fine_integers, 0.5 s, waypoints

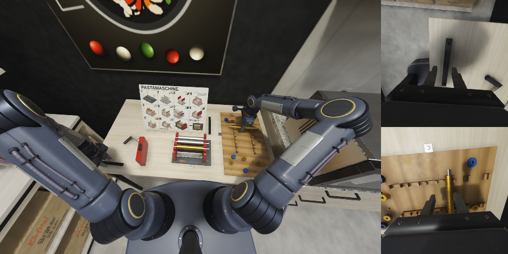R 503 -362 935, 6 0 -100, 99 -14 6, 45. L 323 451 896, 0 0 -100, 99 -16 0, 36. Base. Head -3 55. Camera 45 -5 1595, 57 -3 -82, -6 -100 0
50331,-36175,93483,23445,20340,646,4516,32263,45092,89620,-23898,-20379,47,3631,0,0,0,-597,9586

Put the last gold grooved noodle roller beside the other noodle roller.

51857,-39293,92623,23734,20590,53,4516,32265,45097,89618,-23894,-20377,61,3631,-10,-8,-4,-580,9581
